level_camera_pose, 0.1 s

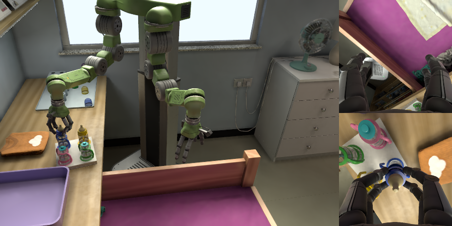R -528 850 1128, -5 99 -11, -99 -3 16, 30, tips 19 -22 146, 18 24 146, -18 23 146, -18 -24 146. L 113 783 927, 0 100 0, -58 0 -81, 126, tips 18 74 147, 18 -74 147, -18 -74 147, -18 74 147. Base. Camera 977, 2 54 84, 100 -3 0
R368712532495599489401497516030t500500500i500500500m500500500r500500500 L528696482500600500442500419126t500500500i500500500m500500500r500500500 B500500500

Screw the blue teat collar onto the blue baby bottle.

R368713533490597478402493517015t500510497i502485495m502486496r502516495
